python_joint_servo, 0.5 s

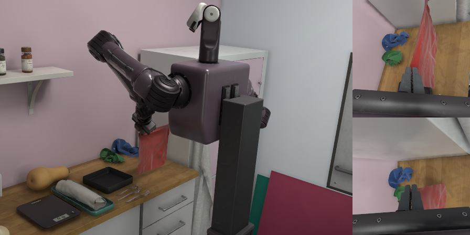R joints -12 49 3 131 -54 -67 -5, 467 -315 1125, 66 -22 -72, -75 -7 -66, 2. L joints 117 6 -134 117 -17 -31 -82, 456 -95 1137, 51 -50 -70, -85 -14 -51, 2. Torso joints 932. Base. Camera -739 1156 1708, 60 -75 -27, -77 -64 6
right.servo_j([-0.216, 0.853, 0.054, 2.294, -0.935, -1.161, -0.089])
right.gripper.move(0.002)
left.servo_j([2.048, 0.101, -2.345, 2.048, -0.304, -0.544, -1.431])
left.gripper.move(0.002)
torso.move(0.932)
base.move(0.000, 0.000, 0.000)

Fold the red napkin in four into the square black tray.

right.servo_j([-0.152, 0.748, 0.077, 2.241, -1.118, -1.188, -0.055])
right.gripper.move(0.003)
left.servo_j([1.938, 0.239, -2.376, 2.039, -0.124, -0.525, -1.657])
left.gripper.move(0.003)
